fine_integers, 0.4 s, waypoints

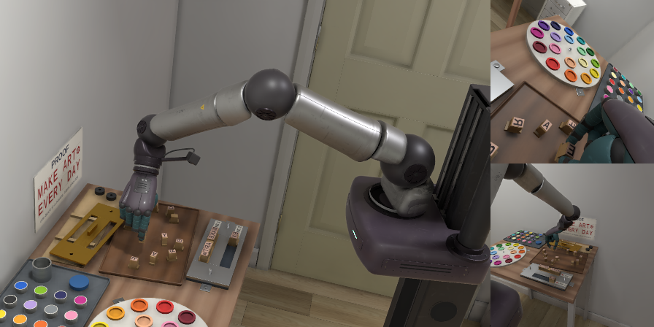R 614 -19 63, 1 0 -100, 11 99 0, 4, tips 15 34 125, 15 61 125, 7 44 67, -9 40 59, -21 40 54. Base. Camera 533 1216 1005, -9 -86 -51, -99 2 14
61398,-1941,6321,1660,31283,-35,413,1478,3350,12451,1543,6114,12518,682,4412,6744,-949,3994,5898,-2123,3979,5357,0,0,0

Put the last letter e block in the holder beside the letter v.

50908,-4081,6899,14175,27963,34,0,1515,4072,12251,1630,5389,12297,687,4418,6391,-1000,4176,5749,-2126,4099,5198,6,-7,-2
